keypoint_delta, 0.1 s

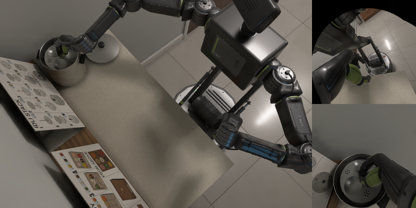R -425 1170 730, -51 84 -20, -38 -1 92, 22, tips 15 28 124, 24 64 126, 4 65 125, -10 43 56, -22 42 51. L 324 1101 328, -2 100 -1, -55 -2 -83, 29, tips 15 -16 124, 15 -77 126, 6 -43 74, -10 -40 66, -22 -39 59. Base. Camera 1349, 2 93 37, 100 -2 0

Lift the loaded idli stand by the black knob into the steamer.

R501512501494499513505500485t505532487i498483494m501483492r500500500l500500500 L501500500502501504497500496t500500500i500500500m500500500r500500500l500499500 B500500500
